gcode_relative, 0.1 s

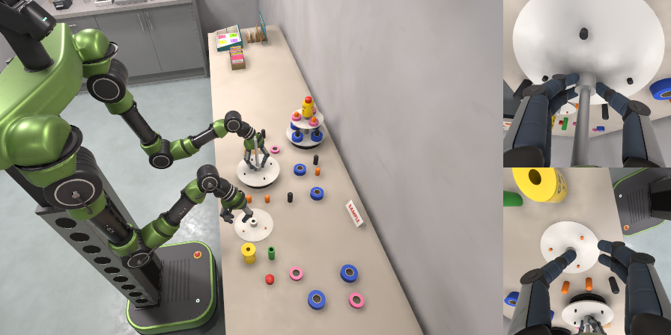R 444 -118 101, 0 0 -100, -96 29 0, 31, tips 0 -25 146, 12 24 147, -12 24 146. L 561 170 65, 5 -40 -92, 98 19 -2, 20, tips 0 19 144, 12 -19 146, -12 -18 146. Base. Camera 486 -746 1044, 3 68 -73, 99 -13 -7

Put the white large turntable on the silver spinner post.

T1 G91 G1 X-1.3 Y16.0 Z1.4 A0.0 B0.0 C0.3 S31.5
T2 G91 G1 X0.0 Y0.0 Z0.0 A0.0 B0.0 C0.0 S6.7
T2 M100 (thumb) 0.0 5.1 1.5
T2 M100 (index) 0.0 -6.0 2.0
T2 M100 (middle) 0.0 -4.5 1.5
